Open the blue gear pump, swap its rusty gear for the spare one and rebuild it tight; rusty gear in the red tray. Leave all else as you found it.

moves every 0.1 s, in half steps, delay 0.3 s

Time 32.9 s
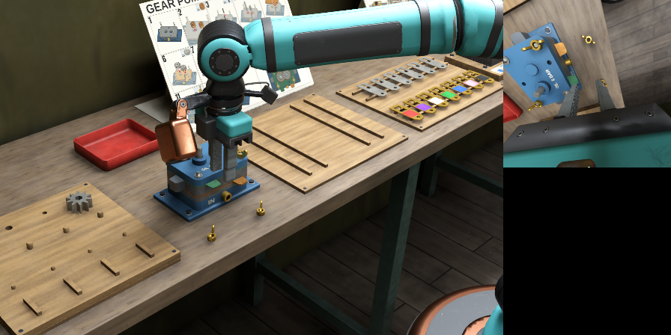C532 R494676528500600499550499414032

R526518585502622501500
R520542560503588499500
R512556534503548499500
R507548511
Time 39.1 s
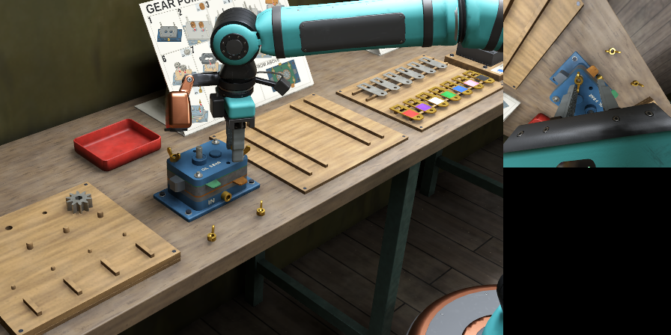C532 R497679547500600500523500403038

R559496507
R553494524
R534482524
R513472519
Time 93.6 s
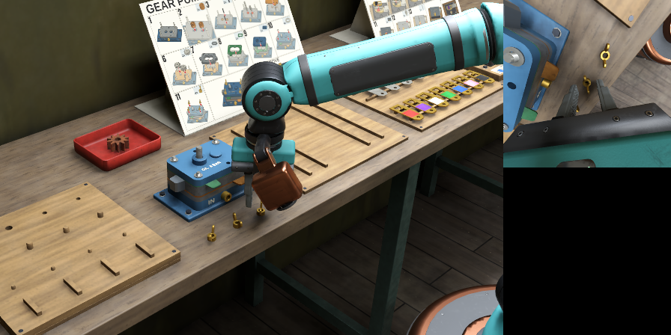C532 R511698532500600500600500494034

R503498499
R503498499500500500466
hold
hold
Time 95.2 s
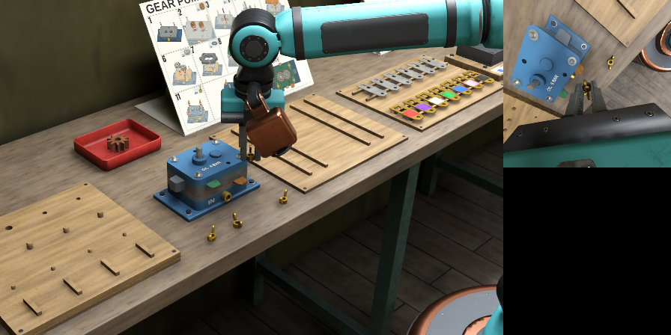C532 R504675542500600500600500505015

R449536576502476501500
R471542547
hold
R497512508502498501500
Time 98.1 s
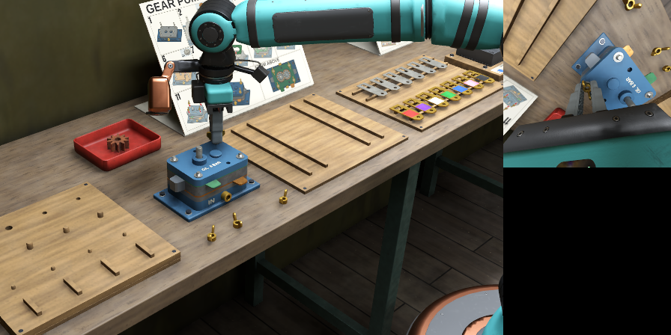C532 R489681564500600500519500402015

R501484504
R496490511
R478496514
R461496516
R462498525
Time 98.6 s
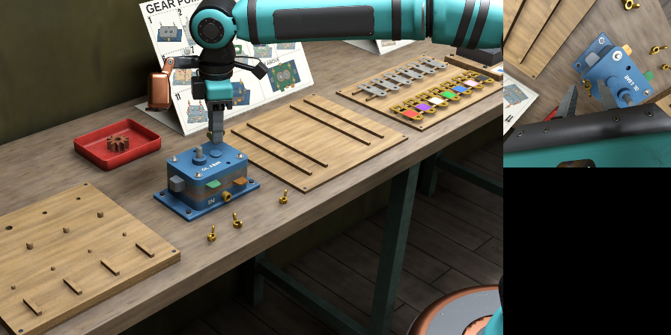C532 R488679565500600500519500402038

R480498535
R510498539
R536496537
R554496520
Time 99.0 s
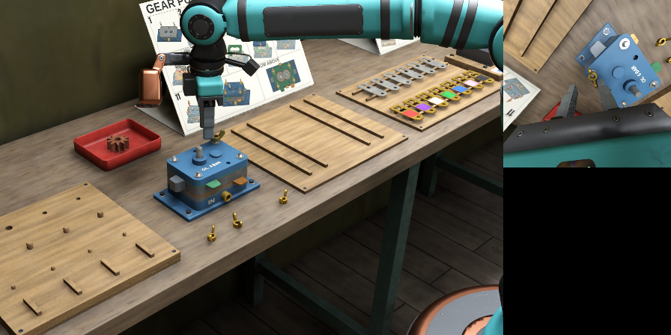C532 R483679568500600500519500402038

R561496502
R548498478
R527498463
R496500456
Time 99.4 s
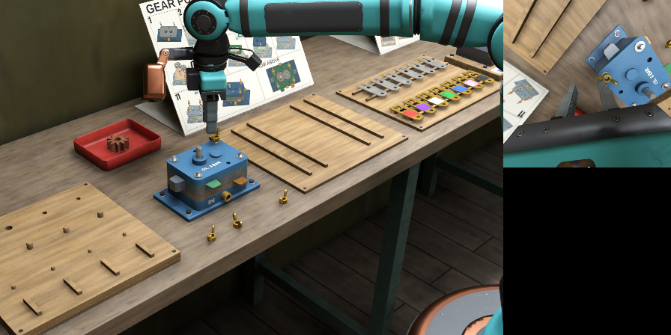C532 R486679574500600499519500402038

R469498460
R451498477
R444498496
R456498519
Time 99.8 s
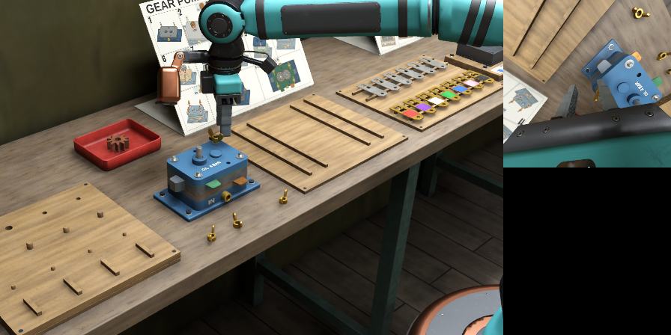C532 R492679569500600500519500402037

R478498535
R510498539
R536496537
R554496520
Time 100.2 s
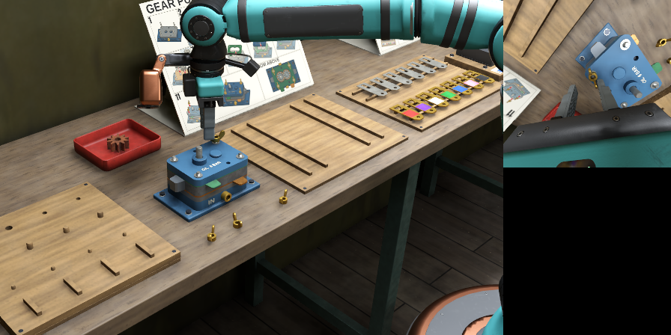C532 R483679568500600500519500402038

R559496501
R548498478
R527498463
R495500458
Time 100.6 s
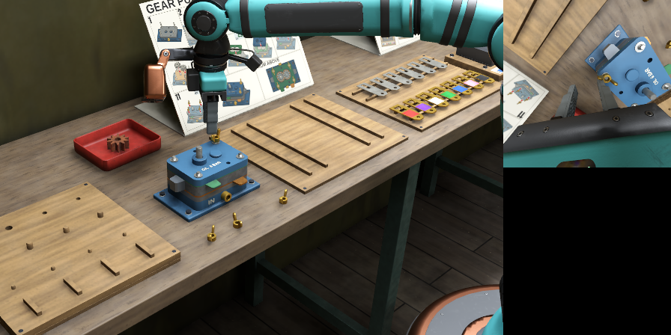C532 R487679574500600499519500402038

R469498460
R449498476
R444498496
R456498519
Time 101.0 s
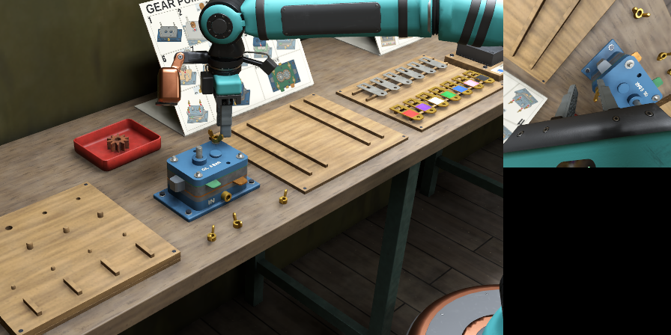C532 R492679569500600500519500402037

R480498535
R512498540
R536496537
R555496519
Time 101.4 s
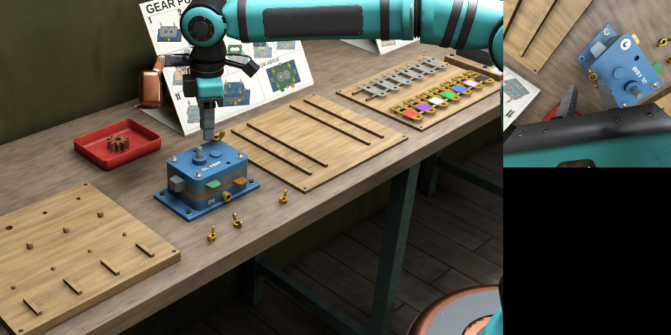C532 R483679568500600500519500402038

R559496499
R548498478
R525498464
R493500458
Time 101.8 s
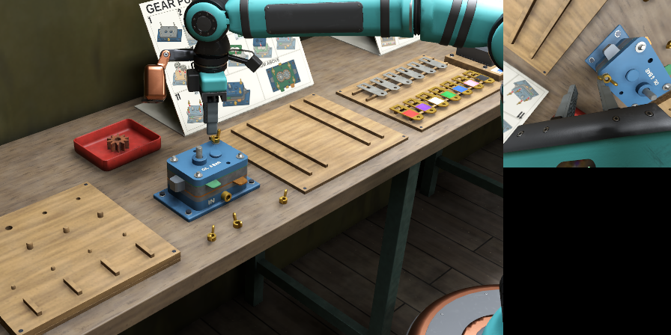C532 R488679574500600499519500402037

R469498462
R451498477
R444498498
R458498519
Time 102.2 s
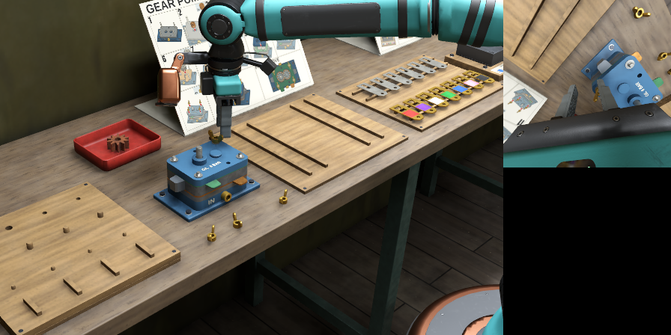C532 R492679569500600500519500402037

R480498535
R512498540
R537496536
R555496519
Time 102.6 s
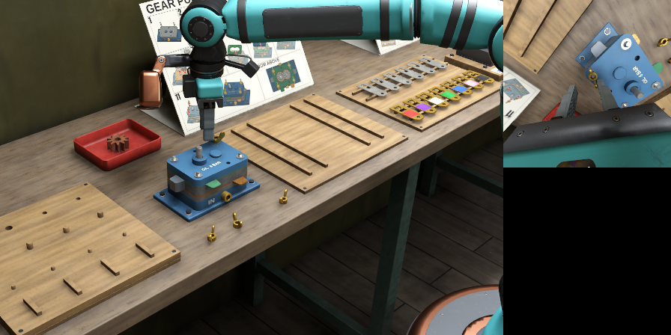C532 R483680568500600500519500402038

R561494502
R544482494
R521472488
R494474462
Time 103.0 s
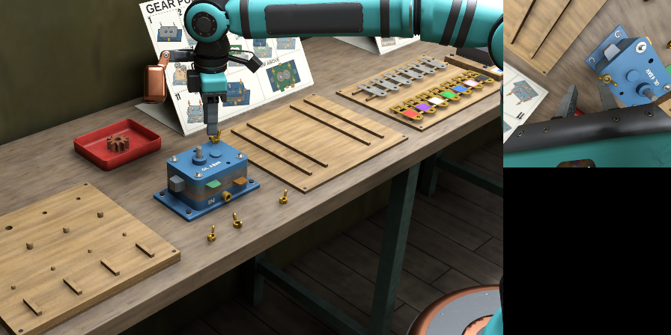C532 R488679574500600499519500402037

R477482437
R478490440
hold
hold
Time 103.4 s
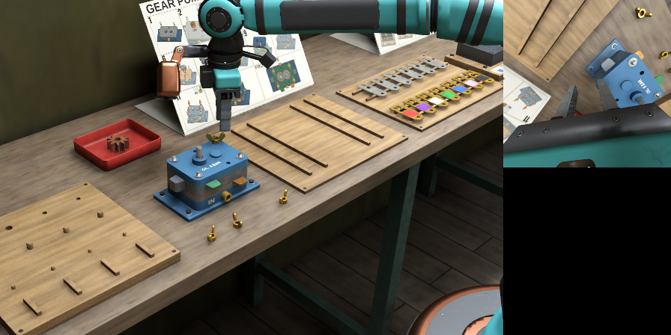C532 R491676570500600500519500402038

hold
hold
R501510496500500500496
R501522496
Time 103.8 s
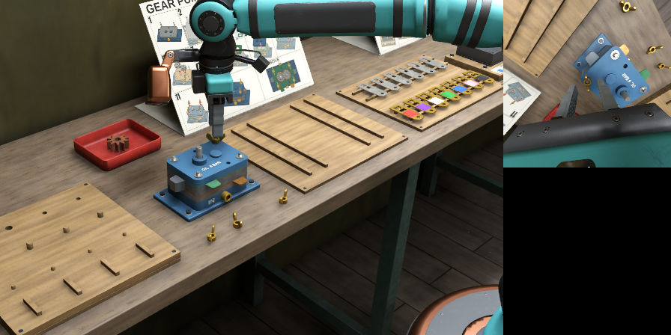C532 R488676564500600500519500402038

R501530498
R503530499
R503520499
hold
